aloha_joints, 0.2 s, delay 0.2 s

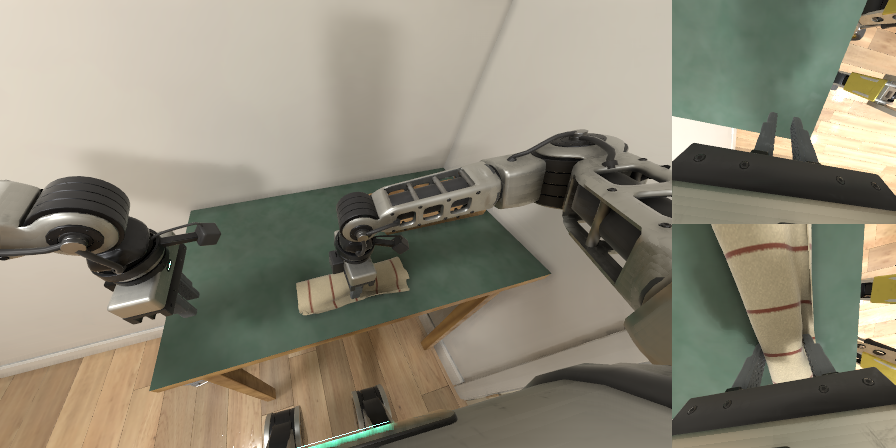R joints 78 34 -104 115 -108 76 -9, 345 -98 14, 0 0 -100, -100 -7 0, 51. L joints 112 53 -124 133 -91 69 -11, 318 193 106, 0 0 -100, -100 -6 0, 20. Torso joints 402. Base. Head -12 48. Camera 117 -16 473, 65 -14 -74, -21 -98 0
[1.950, 0.926, -2.162, 2.314, -1.593, 1.210, -0.186, 0.18, 1.360, 0.599, -1.811, 2.015, -1.891, 1.328, -0.164, 0.46, 0.402, 0.000, 0.000, 0.000, -0.209, 0.839]

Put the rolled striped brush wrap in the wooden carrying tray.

[1.950, 0.926, -2.162, 2.313, -1.593, 1.210, -0.186, 0.18, 1.361, 0.598, -1.811, 2.015, -1.890, 1.328, -0.163, 0.42, 0.402, 0.000, 0.000, 0.000, -0.208, 0.838]
